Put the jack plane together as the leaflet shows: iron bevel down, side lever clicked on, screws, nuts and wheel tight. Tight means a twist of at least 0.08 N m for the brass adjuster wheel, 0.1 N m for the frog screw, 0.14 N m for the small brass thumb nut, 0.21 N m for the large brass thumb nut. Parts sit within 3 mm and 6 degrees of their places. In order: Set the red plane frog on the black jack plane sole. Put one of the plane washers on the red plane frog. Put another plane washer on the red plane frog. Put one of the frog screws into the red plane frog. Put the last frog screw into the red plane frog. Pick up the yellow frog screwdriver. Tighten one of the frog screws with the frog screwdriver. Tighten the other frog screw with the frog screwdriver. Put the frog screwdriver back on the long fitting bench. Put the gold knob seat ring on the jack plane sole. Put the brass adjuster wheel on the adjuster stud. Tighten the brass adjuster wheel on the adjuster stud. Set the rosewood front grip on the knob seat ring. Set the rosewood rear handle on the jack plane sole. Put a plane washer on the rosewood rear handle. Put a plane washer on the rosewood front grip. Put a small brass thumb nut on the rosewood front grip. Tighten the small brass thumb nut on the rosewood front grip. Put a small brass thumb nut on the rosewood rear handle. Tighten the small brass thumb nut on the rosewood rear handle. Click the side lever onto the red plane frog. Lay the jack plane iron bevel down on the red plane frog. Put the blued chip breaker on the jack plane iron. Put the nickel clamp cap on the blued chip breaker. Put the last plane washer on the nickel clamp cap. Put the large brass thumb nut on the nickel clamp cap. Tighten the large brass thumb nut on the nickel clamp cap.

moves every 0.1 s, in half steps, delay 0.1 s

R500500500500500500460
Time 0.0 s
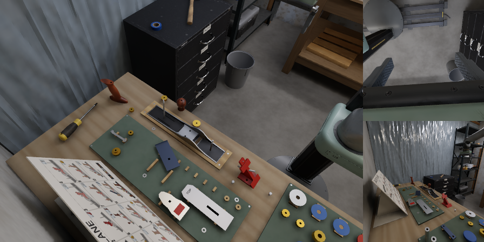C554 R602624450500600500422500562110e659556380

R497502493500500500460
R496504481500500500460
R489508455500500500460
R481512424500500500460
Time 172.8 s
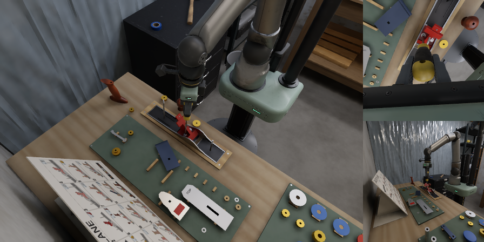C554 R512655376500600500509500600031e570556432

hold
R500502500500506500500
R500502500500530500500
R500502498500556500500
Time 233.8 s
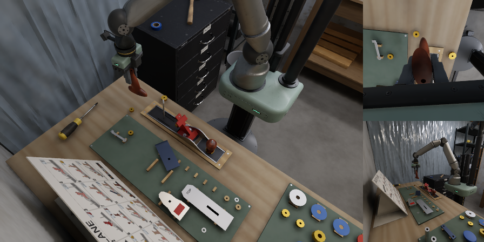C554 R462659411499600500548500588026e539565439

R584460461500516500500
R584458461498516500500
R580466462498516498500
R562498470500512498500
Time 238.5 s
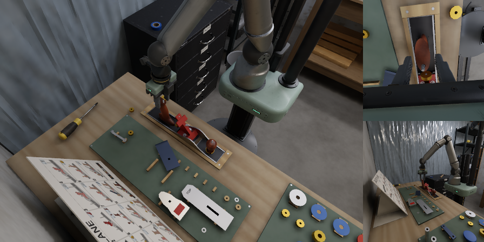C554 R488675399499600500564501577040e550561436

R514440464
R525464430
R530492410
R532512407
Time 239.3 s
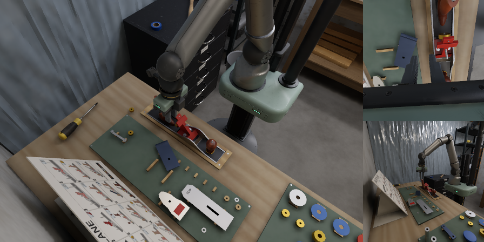C554 R498666370499600500564501577019e552562427

R533520405e473524453
R533520405498500500500
R532520407
R535520403
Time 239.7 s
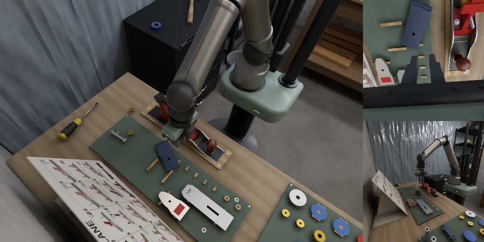C554 R505670349499600500563500577019e546567416

R533520403
R533520405500498498500
R532520407
R532520407
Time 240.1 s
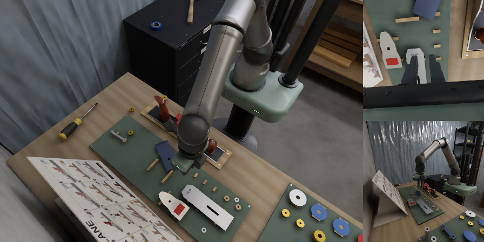C554 R513675327500600500563500578019e544575401

R533520405
R533520405
R533522405
R532526409e506568436
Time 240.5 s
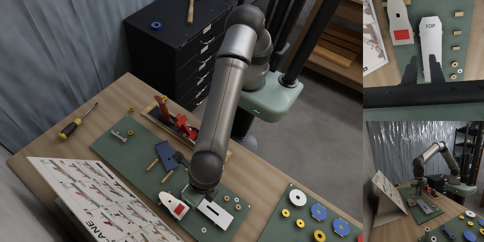C554 R520679306500600501563499578019e544587386

R523542433e501562449
R512554462
R506544483
R501526494
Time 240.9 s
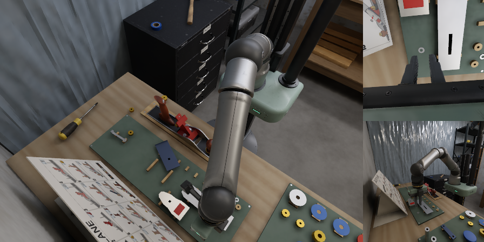C554 R525688291500600501563499578019e545601374

R500510500
R500504500
hold
hold
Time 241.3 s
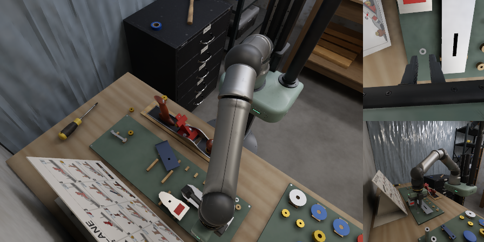C554 R526692290500600500563500578019e545603373

R498520500
R498538502500498500500
R498536502
R498524500
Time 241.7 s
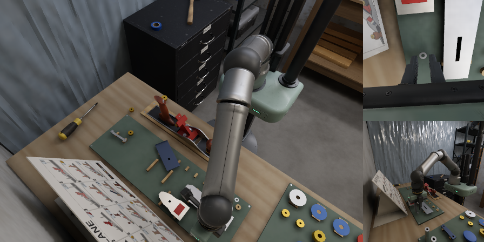C554 R525697290500600500562500579019e545605372

R500518500
R500514500
R500508500
hold
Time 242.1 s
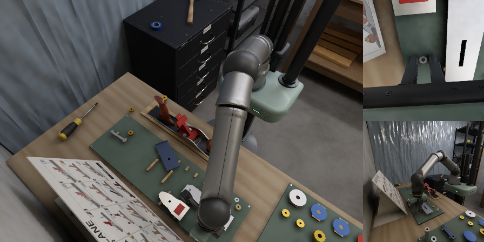C554 R525701290500600500562500579019e544607371

R500500500500500500497
hold
R500500500500500500497
hold
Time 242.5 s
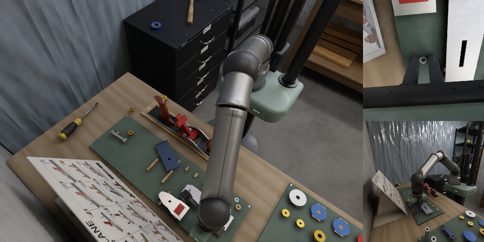C554 R525701290500600500562500579013e544607371

R500500500500500500497
hold
hold
R500500500500500500496
R500500500500500500509
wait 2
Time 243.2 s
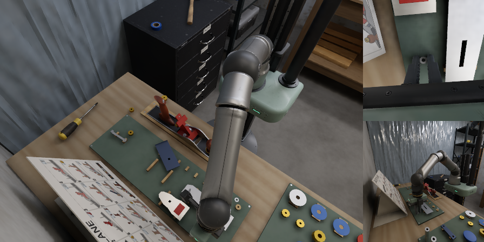C554 R525701290500600500562500579012e544607371

hold
hold
R500472502500500500506
R496444509500498500500
R485440540498484500500
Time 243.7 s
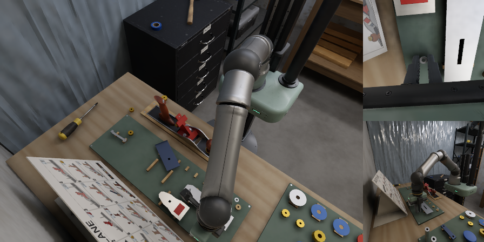C554 R525696290500600500562500579013e545605372

R477454571500470500500
R471462588500464500500
R470470592502462500500e474440574
R468474593502460498500
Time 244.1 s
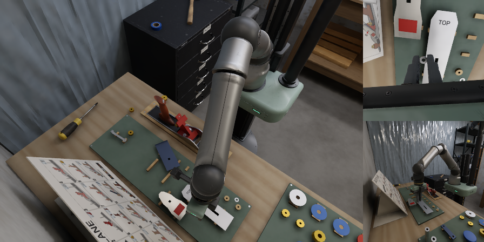C554 R520686306499600499542501591012e542591384

R468474593500460498500
R470472594500462500500
R468472593502462500500
R468474593502462500500
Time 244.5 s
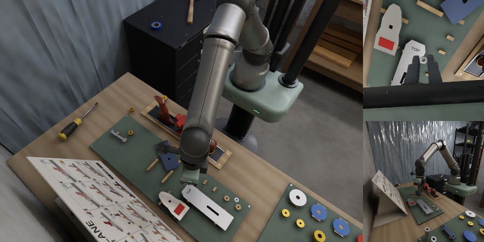C554 R513680327500600499513501599012e538579401

R468474593500462498500
R470472594500462498500
R470474592502460500500
R468474591502460500500
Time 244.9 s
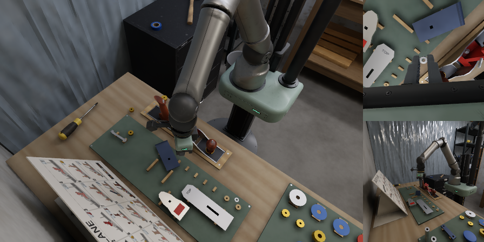C554 R506674348500600499483501598012e539570417

R468472593502462500500e514474567
R468472593500462500500
R468474593500462500500
R468474591502462500500
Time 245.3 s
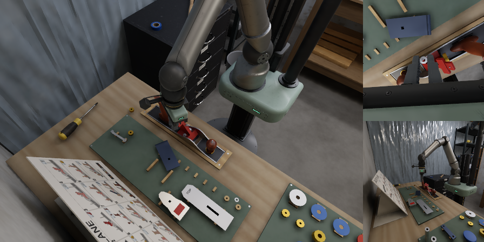C554 R499668369500600499454501589012e543564432

R468472591502460500500
R470474594502460498500
R470480590500462498500
R477508567500470500500
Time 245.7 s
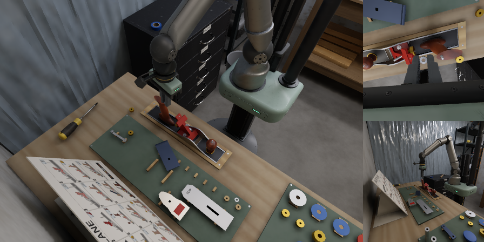C554 R492663390500600500430500571012e550560441

R485534542502482502500
R491536521502492500500
R497522505
R500510500
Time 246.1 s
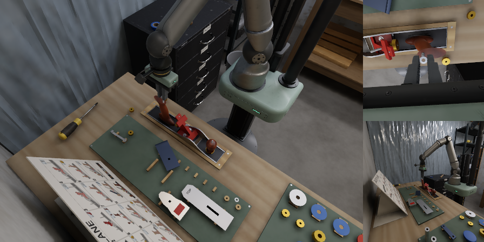C554 R489668399500600500422500562012e550560444

hold
hold
hold
R502506500502500498500
R502510500
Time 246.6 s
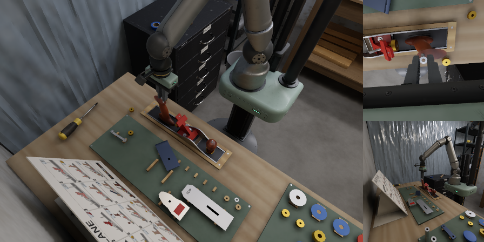C554 R489669398500600500422500562012e549560444

R500512498502500498500
R502512500502500498500
R500514500
R500514500
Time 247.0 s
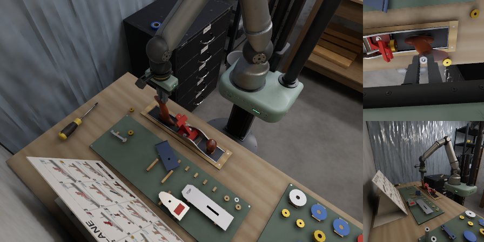C554 R489672398501600502422500562012e547561444

R500514500
R500512500
R500506500
R500502500
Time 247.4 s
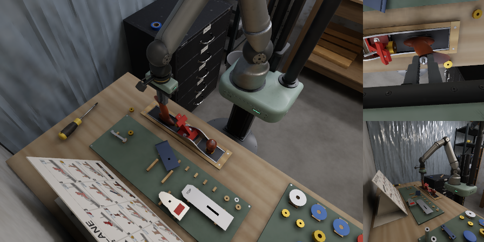C554 R489675398501600502422500562012e545562443

hold
hold
R500500500500500500514
R500500500500500500507
R500500500500500500497
